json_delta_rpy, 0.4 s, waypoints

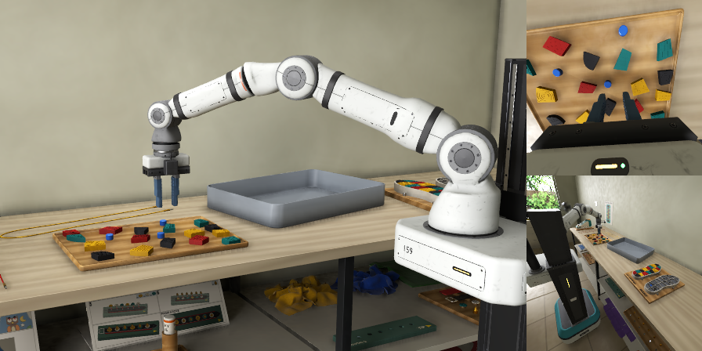R 515 -573 101, 0 0 -100, -100 2 0, 30. Base. Camera 1104 1010 492, -47 -86 -19, -88 48 1

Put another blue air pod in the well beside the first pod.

{"arm": {"position": {"x": 16.5, "y": -2.5, "z": -35.9}, "rotation": {"roll": -0.1, "pitch": -0.2, "yaw": 0.2}}}
